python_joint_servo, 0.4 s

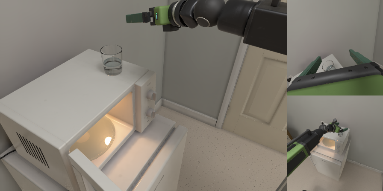R joints 96 81 -34 -23 -137, -94 -825 1338, -32 -89 -33, -92 37 -12, 110. Torso joints 922. Camera 518 -444 1602, -65 -41 -64, -54 84 0
arm.servo_j([1.675, 0.081, -0.595, -0.407, -2.383])
arm.gripper.move(0.110)
torso.move(0.922)

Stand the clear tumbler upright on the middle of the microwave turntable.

arm.servo_j([1.620, 0.080, -0.795, -0.236, -2.324])
